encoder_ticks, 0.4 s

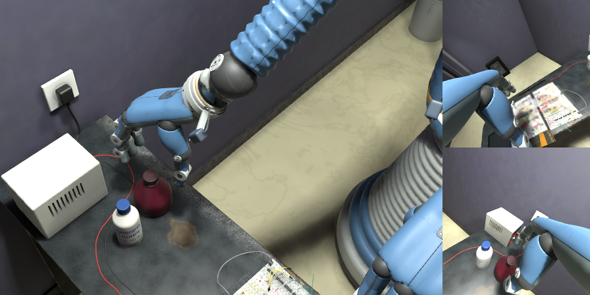R joints 121 -3 -17 84 -43 -23 112, 809 -509 147, 16 5 -99, 26 -97 -1, 109, tips 27 7 198, 37 142 200, 7 142 200, -22 143 194. L joints 129 4 42 91 91 42 -94, 767 -2 280, 0 0 -100, -100 0 0, 154, tips 26 17 196, 37 -167 199, 7 -168 200, -22 -169 194. Torso joints 238. Camera 1166 -15 982, -47 -40 -79, -69 73 4
3426,2010,1850,3005,1563,1790,3327,109,27,7,198,37,142,200,7,142,200,-22,143,194,3515,2098,2527,3085,3083,2529,975,154,26,17,196,37,-167,199,7,-168,200,-22,-169,194,238

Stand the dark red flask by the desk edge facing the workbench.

3324,1990,1818,2944,1580,1824,3367,99,27,11,198,37,136,200,7,137,200,-22,138,194,3515,2098,2527,3085,3083,2529,975,154,26,17,196,37,-167,199,7,-168,200,-22,-169,194,237
